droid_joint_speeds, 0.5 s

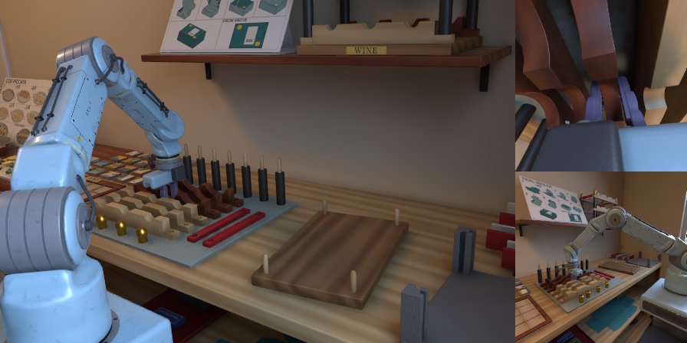R joints -43 57 -20 78 7 57 92, 587 324 27, 0 -1 -100, -100 0 0, 22. Torso joints 585. Camera -258 -655 492, 74 60 -30, 61 -79 -6

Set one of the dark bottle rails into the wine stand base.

[-0.01, -0.05, -0.02, 0.00, -0.03, 0.06, -0.01, 1.00, 0.000]
